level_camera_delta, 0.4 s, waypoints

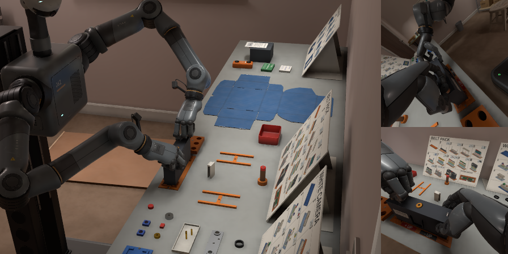R -87 869 1381, 14 86 49, 96 -1 -26, 34, tips 17 21 124, 26 71 124, 6 71 124, -14 43 56. L -45 854 1521, 0 100 -1, 34 1 94, 12, tips 17 -25 108, 25 -63 110, 6 -44 74, -13 -40 66. Base. Camera 1789, -1 47 88, 100 3 0

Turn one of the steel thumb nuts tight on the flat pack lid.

R500502500500500500486t503532490i499483496m500485495r500500500 L500500500500500500496t500498498i500503497m500500497r500500497 B500500500
